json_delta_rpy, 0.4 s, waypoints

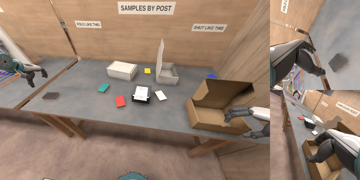R 388 -361 925, 0 25 -97, 71 68 18, 52, tips 15 13 124, 21 80 125, 4 80 125. L 535 660 921, -3 34 -94, -100 -10 0, 78, tips 15 0 124, 21 -94 125, 4 -94 125. Base. Head 8 45. Camera 187 11 1274, 70 10 -71, 14 -99 0

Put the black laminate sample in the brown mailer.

{"right": {"position": {"x": 0.1, "y": 0.2, "z": -0.2}, "thumb": {"thumb_x": -0.1, "thumb_y": 0.1, "thumb_z": 0.0}, "index": {"index_x": 0.0, "index_y": 0.2, "index_z": 0.0}, "middle": {"middle_x": 0.1, "middle_y": -0.3, "middle_z": 0.0}}, "left": {"position": {"x": -6.5, "y": 2.9, "z": -74.7}, "rotation": {"roll": 0.1, "pitch": 0.0, "yaw": 0.5}, "thumb": {"thumb_x": 0.0, "thumb_y": 0.1, "thumb_z": 0.0}, "index": {"index_x": 0.0, "index_y": -0.2, "index_z": 0.0}, "middle": {"middle_x": 0.0, "middle_y": -0.2, "middle_z": 0.0}}, "base": {"forward": 0.0, "left": 0.3, "turn_left": 0.0}}
